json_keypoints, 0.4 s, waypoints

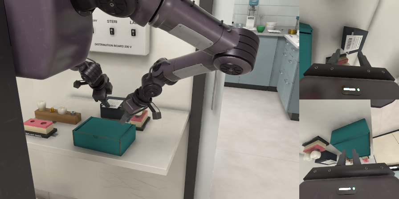R 415 -92 119, 19 55 -81, -94 34 1, 19. L 573 55 129, 65 0 -76, 75 19 64, 56. Base. Camera -463 -454 582, 89 27 -37, 30 -95 2
{"right": {"points": [391.3, -158.4, 216.1, 432.8, -98.8, 118.6, 396.6, -85.7, 118.9]}, "left": {"points": [494.8, 54.7, 219.9, 601.2, 61.8, 153.0, 544.6, 47.4, 104.6]}, "base": [0.0, 0.0, 0.000]}

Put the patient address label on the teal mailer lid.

{"right": {"points": [400.3, -174.6, 219.7, 433.0, -112.3, 122.0, 414.2, -105.5, 122.1]}, "left": {"points": [487.8, 51.9, 195.8, 603.6, 62.5, 147.6, 555.0, 57.7, 89.6]}, "base": [0.4, -0.2, 0.000]}
